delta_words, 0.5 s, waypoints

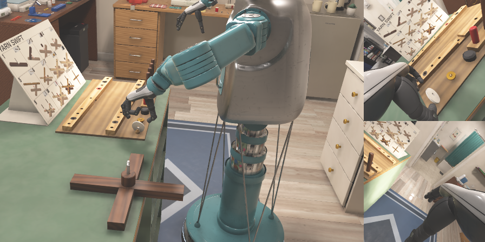R 75 420 1786, 0 100 0, -98 0 19, 96, tips 15 -12 123, 21 106 124, 4 106 125. L -101 579 1121, 0 100 0, 97 -1 -22, 38, tips 15 -10 116, 15 -83 115, 6 -44 75. Base. Camera 1436, 4 46 89, 100 -8 0

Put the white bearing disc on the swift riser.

R right 0 tipaway 0t500500500i500500500 L down 23 near 1 close 12t500494497i501505499m500500497 B500500500
